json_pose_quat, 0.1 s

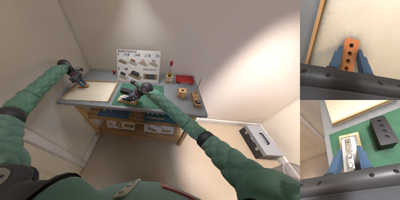R 699 259 47, 13 79 -59, 99 -17 0, 33. L 832 714 27, 5 -29 -96, -98 -18 0, 33. Base. Camera 144 16 604, 70 7 -71, 11 -99 0
{"right": {"position": [0.699, 0.259, 0.047], "rotation": [0.292, -0.682, -0.576, -0.343], "gripper": 0.033}, "left": {"position": [0.832, 0.714, 0.027], "rotation": [0.095, 0.759, -0.634, 0.115], "gripper": 0.033}, "base": [0.000, 0.000, 0.000]}

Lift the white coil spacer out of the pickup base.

{"right": {"position": [0.699, 0.259, 0.051], "gripper": 0.000}, "left": {"position": [0.832, 0.714, 0.034], "gripper": 0.000}}
